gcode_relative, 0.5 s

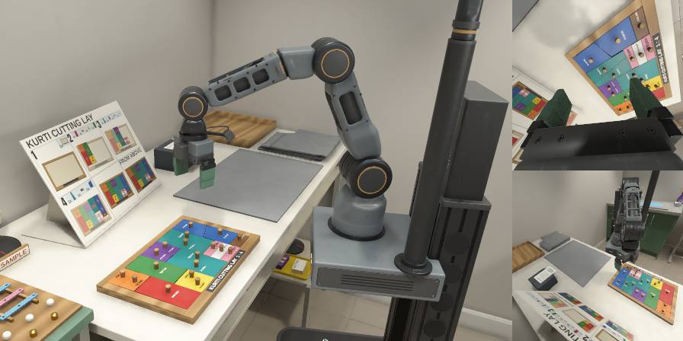R 497 98 178, 0 0 -100, -77 64 1, 94. Base. Camera 255 1140 651, 7 -92 -39, -99 -10 5

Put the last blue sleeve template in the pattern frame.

M2
